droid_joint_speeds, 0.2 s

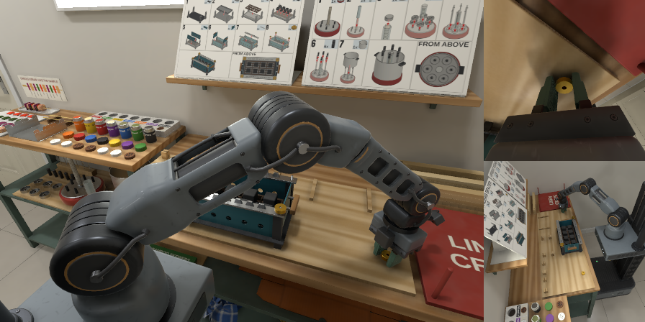R joints 53 58 71 0 52 -9, 401 -457 28, 0 0 -100, -70 -72 0, 27. Torso joints 534. Base. Camera -120 -298 560, 79 32 -52, 36 -93 -3

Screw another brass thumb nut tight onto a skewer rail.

[-0.03, -0.10, 0.08, 0.00, 0.02, -0.02, 0.83, 0.000, 0.000, 0.000, 0.00]
